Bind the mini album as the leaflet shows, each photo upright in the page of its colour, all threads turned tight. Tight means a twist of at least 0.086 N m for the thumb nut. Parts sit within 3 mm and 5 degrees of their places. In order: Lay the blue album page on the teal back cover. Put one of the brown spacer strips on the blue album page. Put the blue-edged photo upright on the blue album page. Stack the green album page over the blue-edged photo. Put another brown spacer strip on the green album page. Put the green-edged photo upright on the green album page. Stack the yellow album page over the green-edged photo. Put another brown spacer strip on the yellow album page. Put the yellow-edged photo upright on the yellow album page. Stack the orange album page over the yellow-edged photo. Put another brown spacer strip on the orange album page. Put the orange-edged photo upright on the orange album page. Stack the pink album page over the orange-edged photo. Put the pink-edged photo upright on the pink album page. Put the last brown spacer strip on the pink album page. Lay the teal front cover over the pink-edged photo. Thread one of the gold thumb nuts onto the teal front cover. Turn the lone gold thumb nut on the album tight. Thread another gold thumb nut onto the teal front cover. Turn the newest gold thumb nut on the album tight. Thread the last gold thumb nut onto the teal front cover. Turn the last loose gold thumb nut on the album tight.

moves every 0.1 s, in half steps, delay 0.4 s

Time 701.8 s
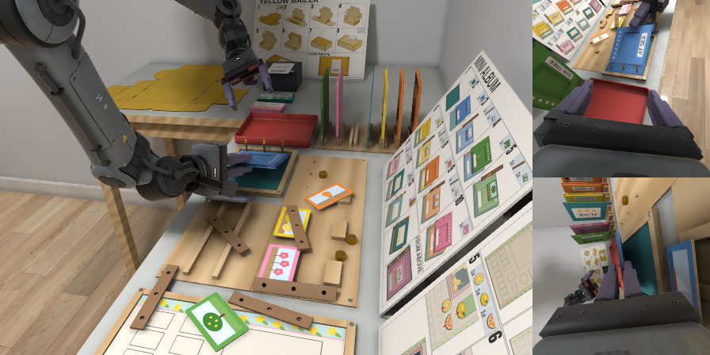C531 R486605436562529573493595469014e439511357 L488593498523555420409540502094e410513557

R511462448491514522500
R527476449485522535500
R538498451480530546500
R541508454479532551500
R540510453479532551500
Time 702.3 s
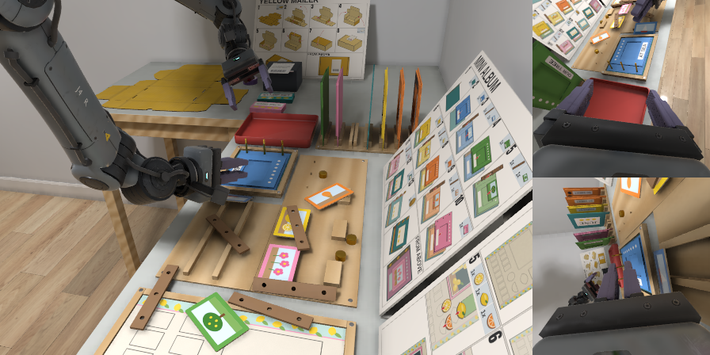C531 R486599421563540566478591465015e439502346 L487593498523555420409540502094e410513557

R540512453479532551500
R538512451477532552500
R537510453477532552500
R536506454479532551500
R532506456478530548500 L500500500
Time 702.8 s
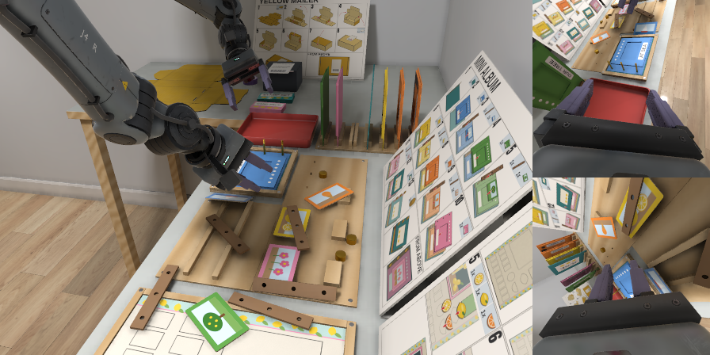C531 R496601410552576540434565463032e447491334 L487593498523555420409540502094e410513557

R530506457480528546500e574508510
R529508459480528544500e573520523
R529510459481526539500
R514514475487518529500
R502518491
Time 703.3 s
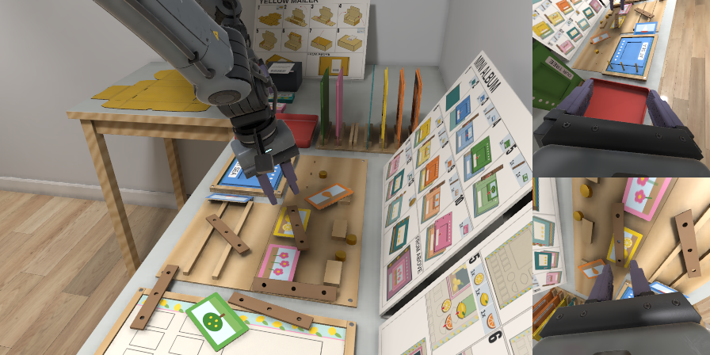C531 R505603398519598511405521478032e463490333 L487593498523555420409540502094e410513557

R499516499
R497508500500500503500
hold
hold
hold
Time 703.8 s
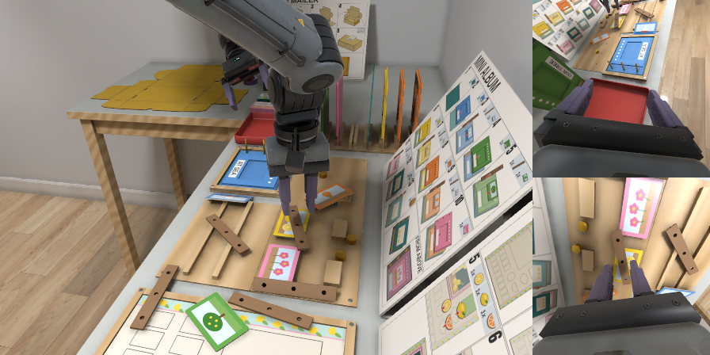C531 R509606392500600500400500490032e470496340 L487593498523555420409540502094e411513557

R500512503
R499522504
R497528503500498497500
R500528503
R499524501
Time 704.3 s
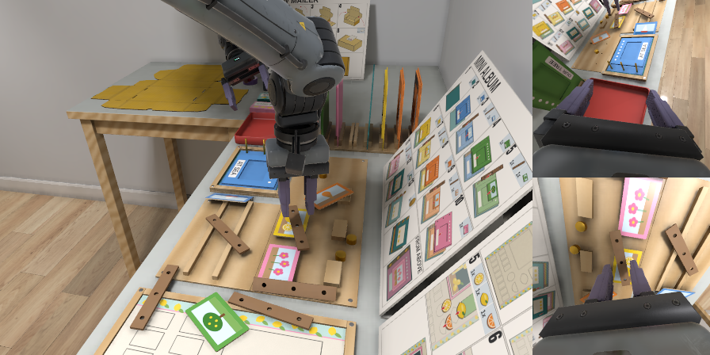C531 R509607392499600500400499490032e470497340 L488593498523555420409540502094e411513557

R499518501
R500514500
R500510500
hold
hold
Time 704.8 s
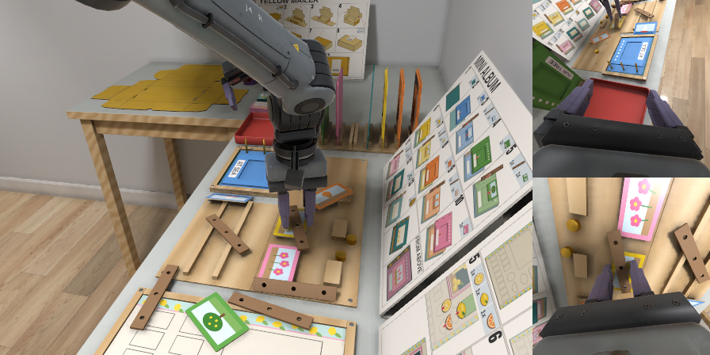C531 R509614393500600500401500489032e470500343 L488593498523555420409540502094e411513557

R500500500500500500495
hold
R500500500500500500495
hold
R500500500500500500495
hold
R500500500500500500495
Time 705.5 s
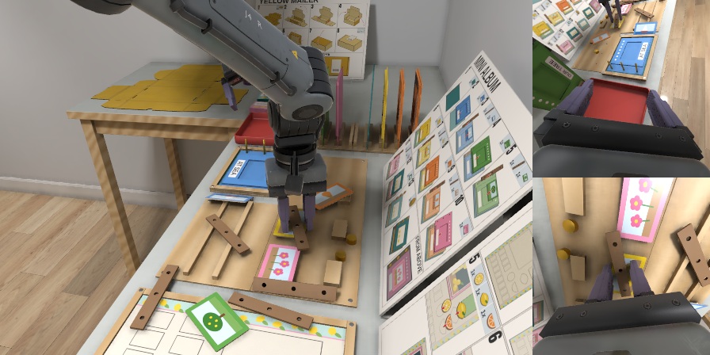C531 R509615393500600500401500489027e470501344 L487593498523555420409540502094e411513557

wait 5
R500500500500500500495
hold
R500500500500500500495
R500500500500500500495
hold
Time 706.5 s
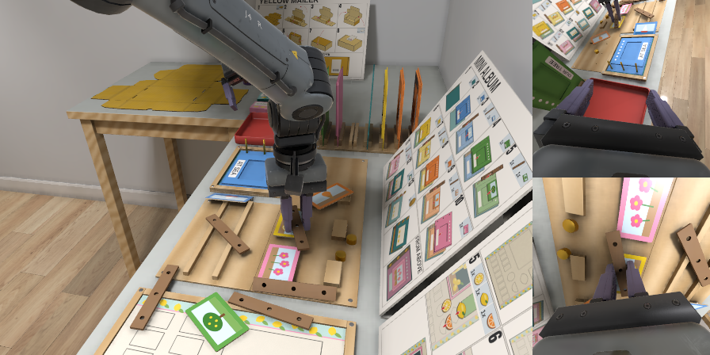C531 R509615393500600500401500489022e470501344 L487593498523555420409540502094e411513557

R500500500500500500495
R500500500500500500504
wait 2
R500486500
R500470503
R498460514501494501500
R493458532501486501500
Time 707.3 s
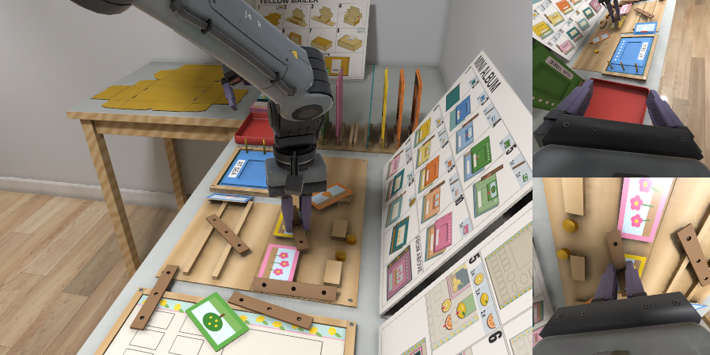C531 R509615393500600500401500489019e470501344 L487593498523555420409540502094e411513557

R492470554500476500500
R488486573500466500500
R486492581500462500500
R486492581500462500500
R486492581500462500500
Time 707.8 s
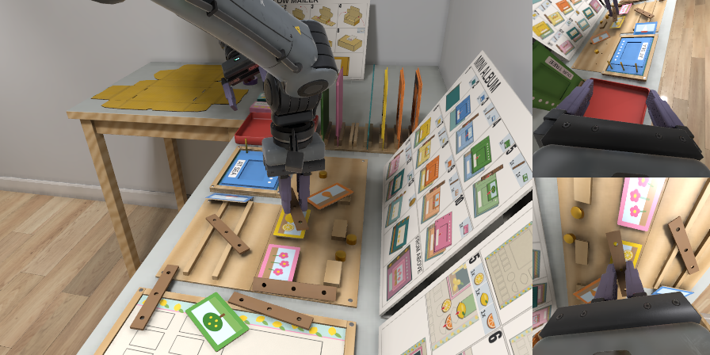C531 R508606400500600500402500479019e471499343 L488593498523555420409540502094e411513557

R486494581500464500500
R484494580500464500500
R484492580499462501500
R486492581499462501500
R486492581500464500500
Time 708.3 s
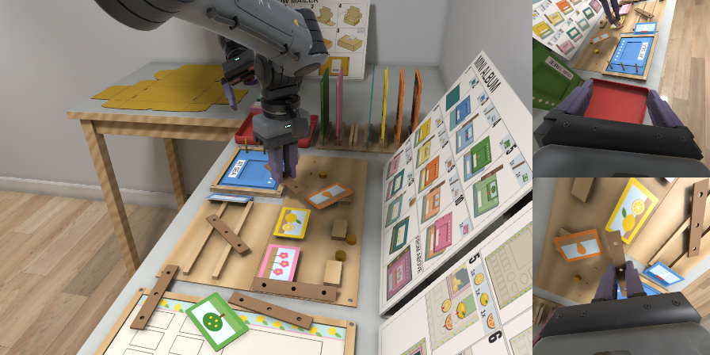C531 R503604424500600500418500443019e476507354 L488593498523555420409540502094e411513557

R484492580501464501500
R486492579500462500500
R487492580500462500500
R486494579500464500500
R486496579500464500500
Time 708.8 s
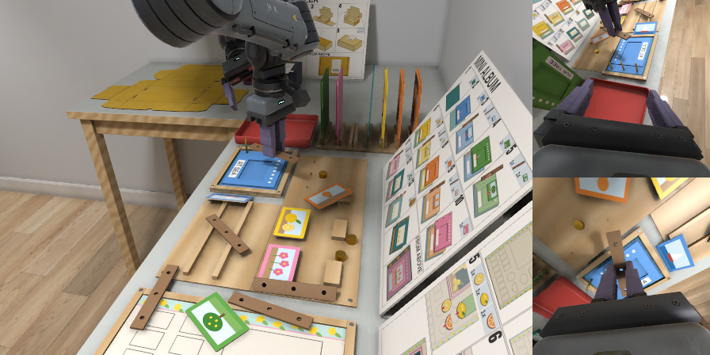C531 R499602447500600500443500418019e481515371 L487593498523555420409540502094e411513557

R487500572500466500500
R491510546500480500500
R497520516500492500500
R499518501
R501514499
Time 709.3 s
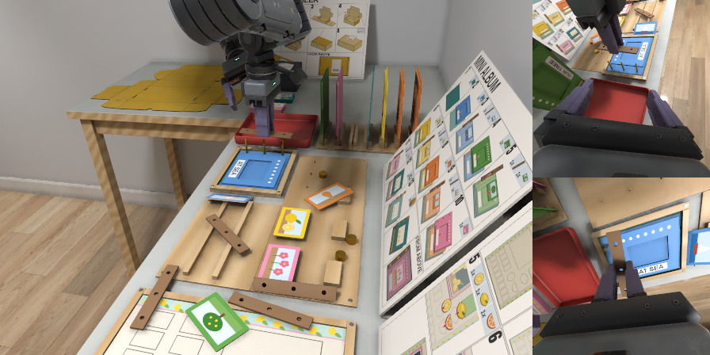C531 R495601466500600500472500404019e486519390 L487593498523555420409540502094e410513557

R500510500
R500506500
hold
hold
hold
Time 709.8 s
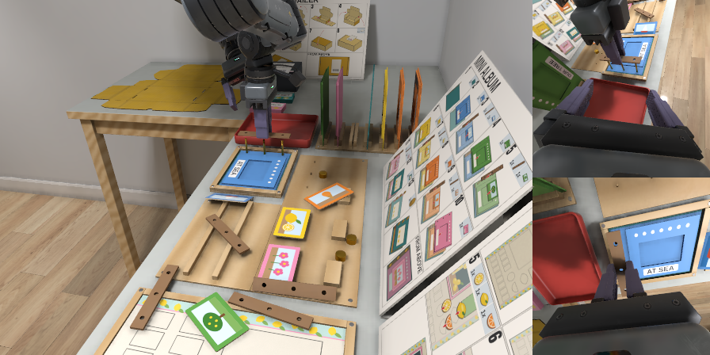C531 R495605468500600500475500403019e487518392 L488593498523555420409540502094e411513557

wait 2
R500502500500500500490
R497504500
R497504500
R499506501
R499508501
R499508501
R500510500
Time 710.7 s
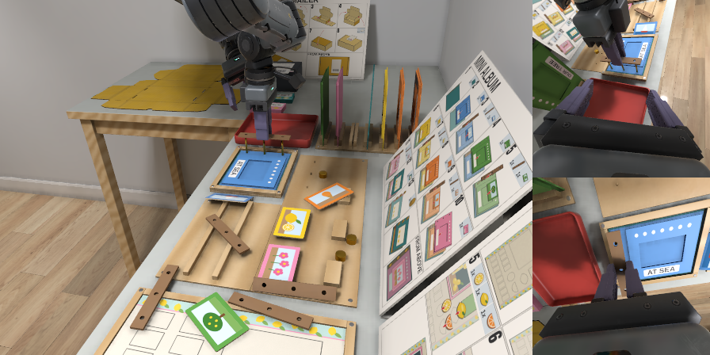C531 R494606468500600500475500403019e487518392 L487593498523555420409540502094e411513557

R500510500
R500510500
R500510500
R500510500
R500512500
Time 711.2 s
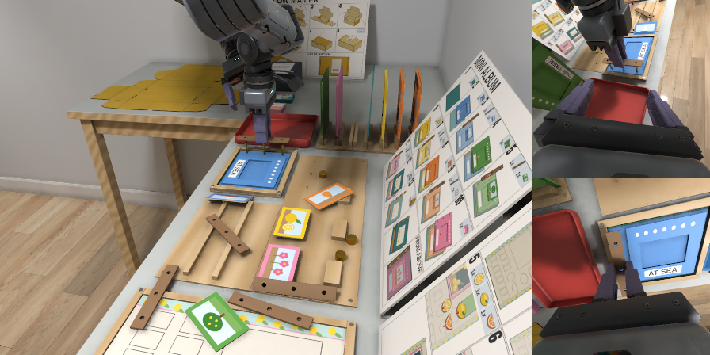C531 R494608468500600500475500403019e488518393 L488593498523555420409540502094e411513557

R500512500
R500510500
R500510500
R500510500
R500510500
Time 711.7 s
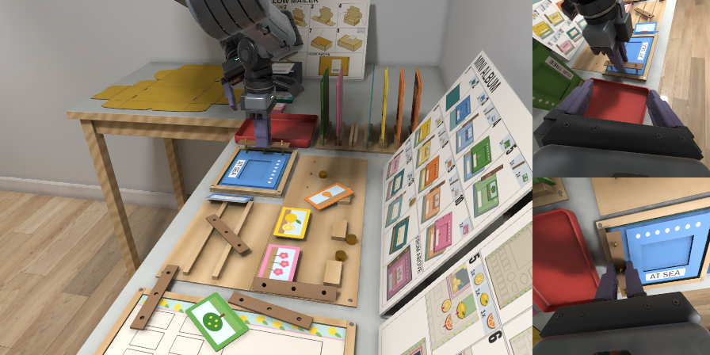C531 R494611468500600500475500403019e488518393 L487593498523555420409540502094e411513557

R500510500
R500510500
R500508500
R500506500501500499510
R500502500
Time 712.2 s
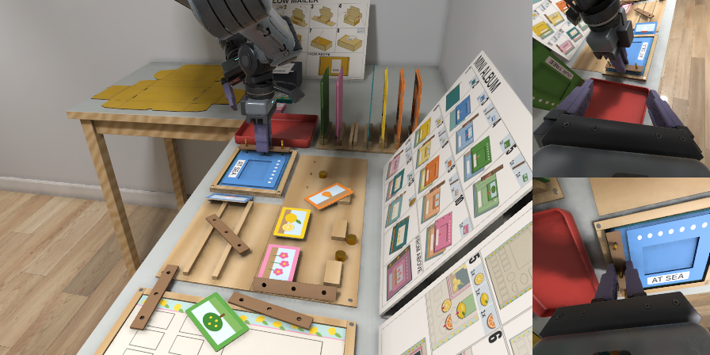C531 R494614468500600500475500403019e488518394 L487593498523555420409540502094e411513557

hold
hold
hold
hold
hold
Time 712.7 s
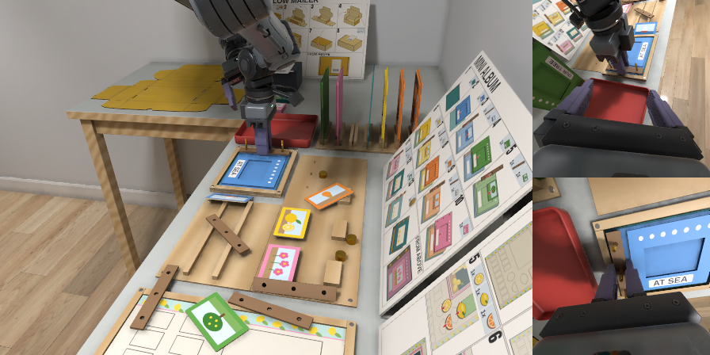C531 R494615468501600500475501403019e489518394 L487593498523555420409540502094e411513557

hold
R500480500
R500460500499500501500
R500444500
R499436499499504501540e477510493
R495450479494524497540
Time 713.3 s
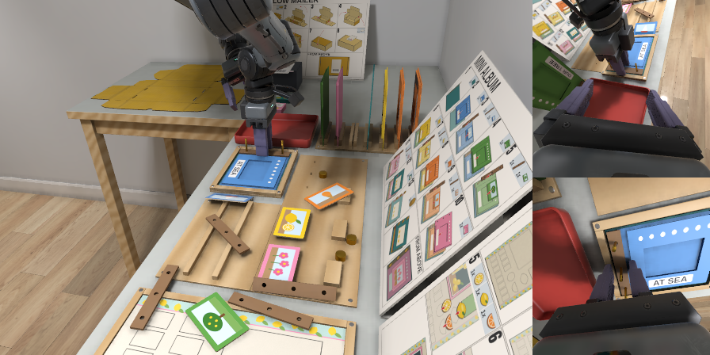C531 R494614468501600500475501403029e488518393 L487593498523555420409540502094e411513557

R485472460488544495540
R480488447487556494540
R479498446485562492540e417518482
R479504443485562492540e408514482
R474506442485562492527
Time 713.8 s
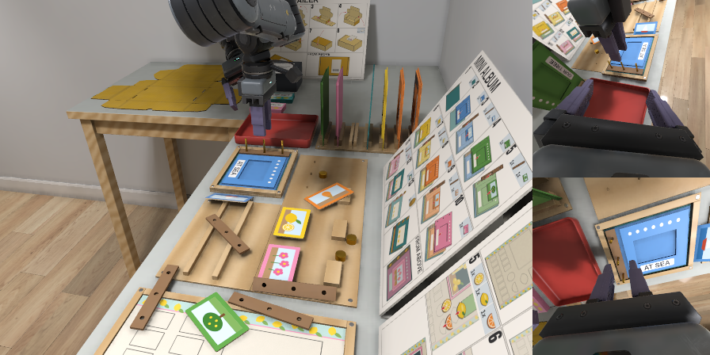C531 R492600462502600495454496411046e480521390 L487593498523555420409540502094e410513557

R477506442484562491500
R479508443485562492500
R477510445485562492500
R476512443485562492500
R476514446485562492500
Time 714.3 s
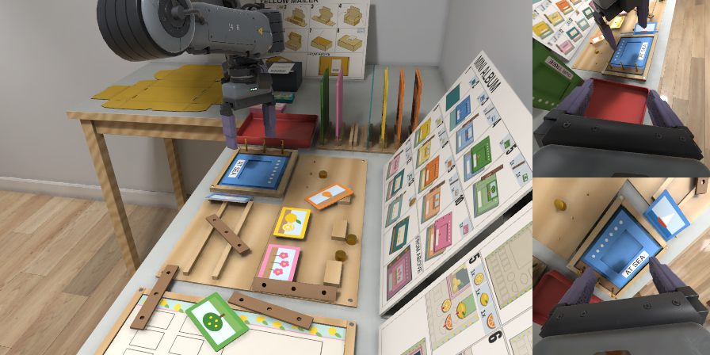C531 R487601448502598481415492448094e459523385 L487593498523555420409540502094e410513557

R476516446485560492500
R478518453488552492500
R481520459490542493500
R490520472494524497500
R495518488
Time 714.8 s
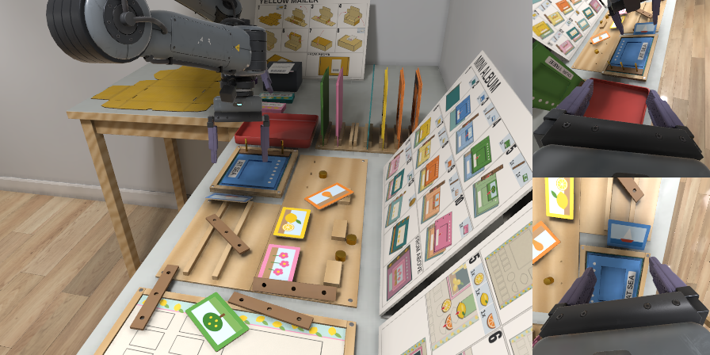C531 R480605431493595468401497512094e448522379 L487593498523555420409540502094e410513557

R498510496500500500500
hold
R501500501
hold
hold
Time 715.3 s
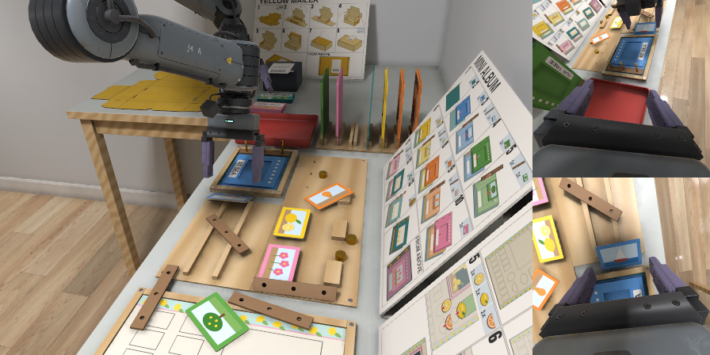C531 R478609426490593466404499527094e448521376 L487593498523555420409540502094e410513557

hold
R498510496499500499500
R497520489496500499500
R496524483494498500500
R498524485
R497520489
R498516493
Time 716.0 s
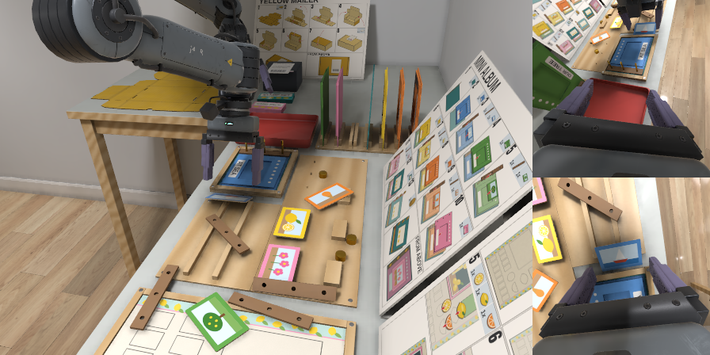C531 R478612425491593464404500526094e450521375 L488593498523555420409540502094e410513557

R498514496
R498510496
hold
hold
hold
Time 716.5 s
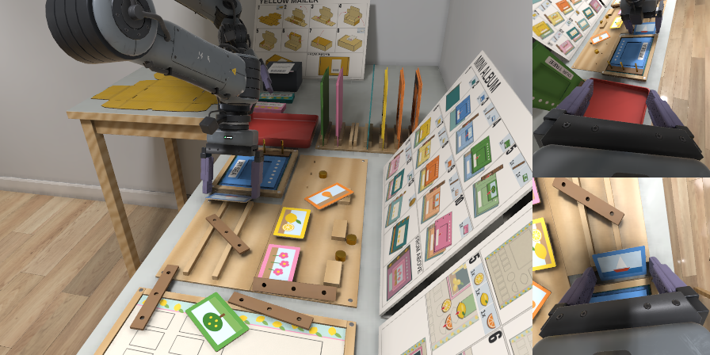C531 R477617422491592463403500526094e454521374 L487593498523555420409540502094e410513557

R500502500500500500497
hold
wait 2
R499500499500500500497
hold
R500502500500500500497
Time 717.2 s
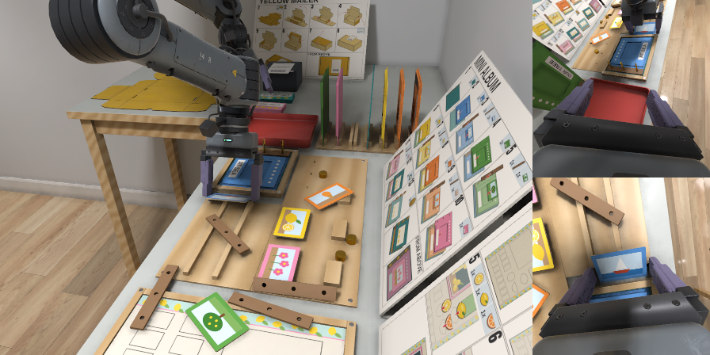C531 R477617422491592463403501526091e454521374 L488593498523555420409540502094e410513557

hold
R500502500500500500497
hold
hold
hold
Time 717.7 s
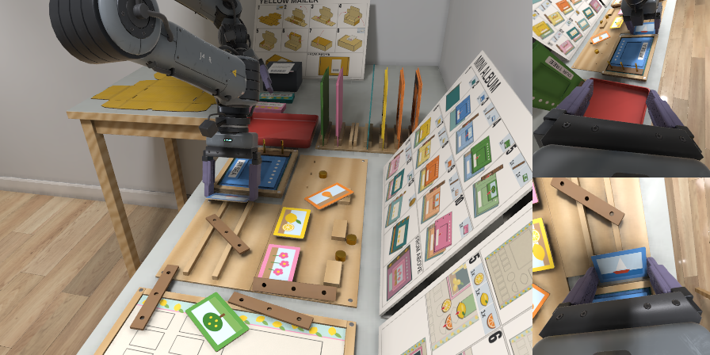C531 R477617422491592463403501525085e455521374 L488593498523555420409540502094e410513557

R499486501501502501500
R499468501501500501500
R502452504503490503500
R506440511504480504500
R512432522509460505500
R517434532512442508500
R520442534513436509500
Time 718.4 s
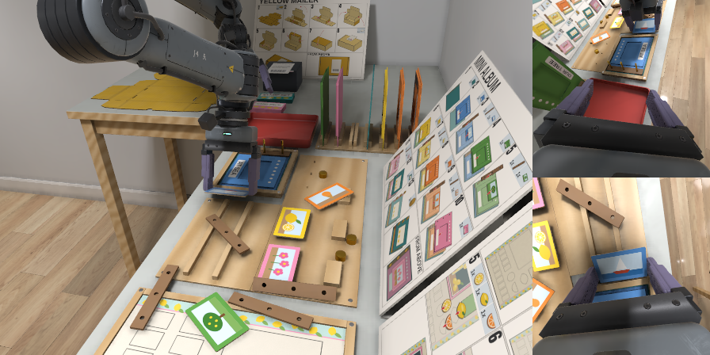C531 R477611422491593464403499523085e449520373 L487593498523555420409540502094e410513557

R518454537516434509500
R518470537516434509500e500506518
R518486537516434509500e515506516
R519504541516434509500e549504493
R516522539516434509500e589498473
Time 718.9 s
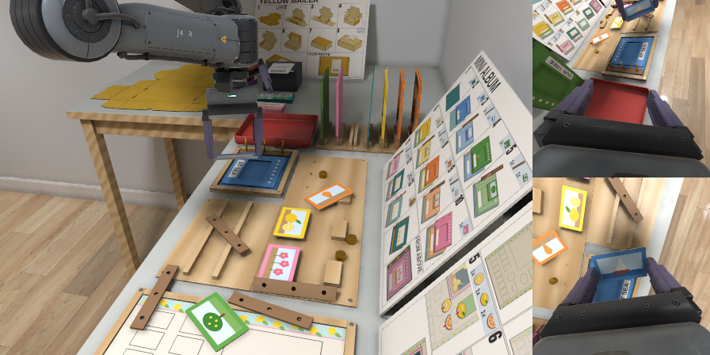C531 R481594431500596473404493472085e442520375 L487593498523555420409540502094e410513557

R516538539516436509500e631486465
R515552537516436509500e646476470
R513562530515440511500e625472483
R510564525513448509500
R507550517509470505500
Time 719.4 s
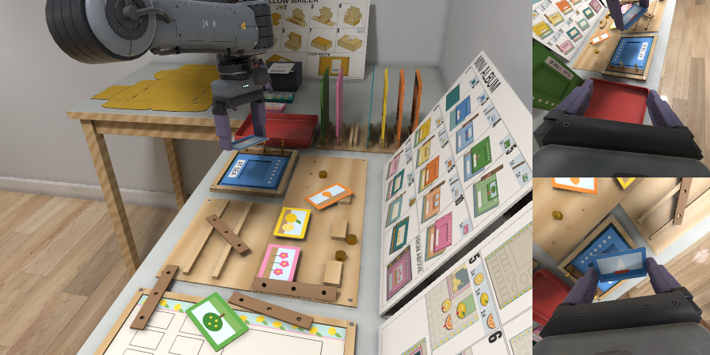C531 R486597442504599490441494420085e461520373 L487593498523555420409540502094e410513557

R503534505506490503500
R499522501
R501516499500500500500
R501510501
R499506501
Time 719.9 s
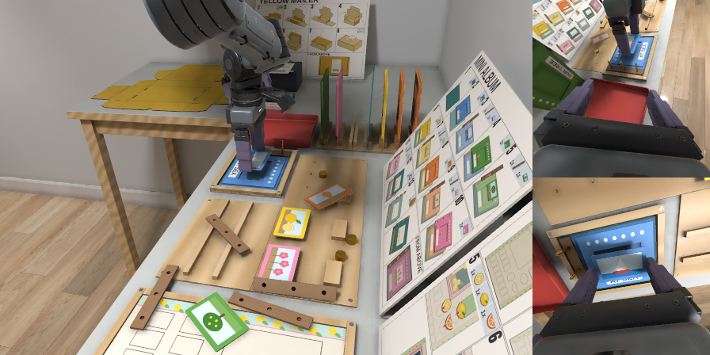C531 R488612447499600500475500403085e481516372 L487593498523555420409540502094e410513557

hold
R500500500
hold
hold
hold
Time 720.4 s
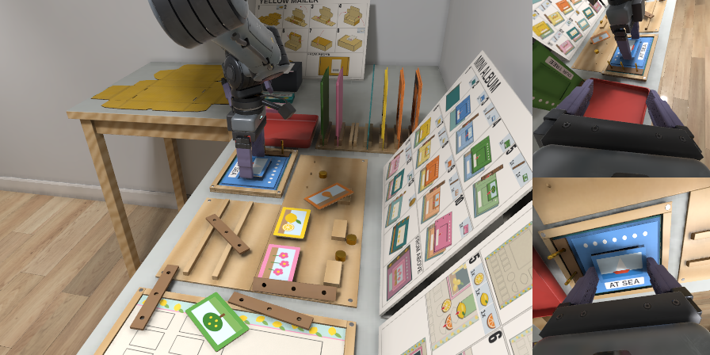C531 R488614448499600500475500403085e482516373 L488593498523555420409540502094e410513557

R499502501501498499500
hold
R499504501501500499500
R500504503
R500506500
hold
R500504500
R500504500500500500509
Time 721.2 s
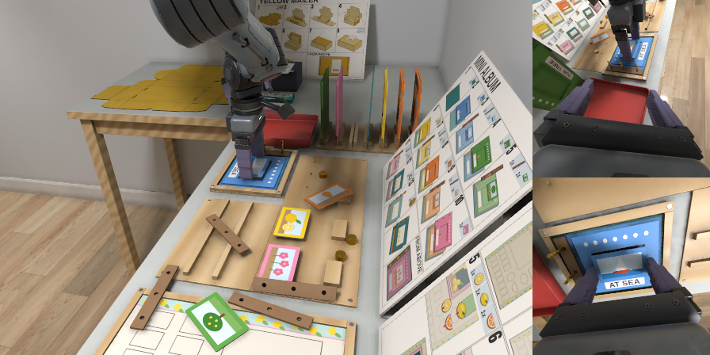C531 R488614448500600501475501403085e482515373 L487593498523555420409540502094e410513557

hold
hold
hold
hold
hold
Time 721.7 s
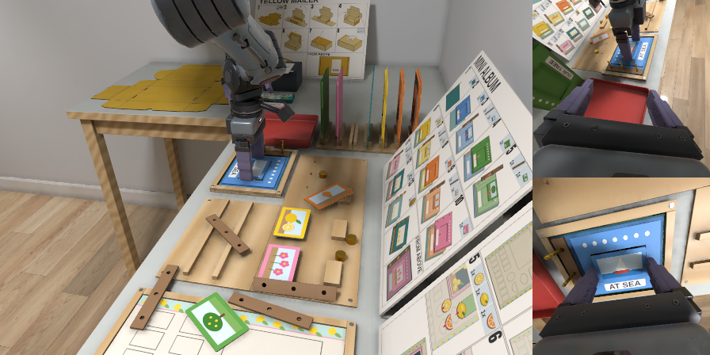C531 R488615448501600501475501403085e482515373 L487593498523555420409540502094e410513557

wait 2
R500482500
R501460501500498500460
R504444504500496500460
R512438511501488499460
R534438528504470493500
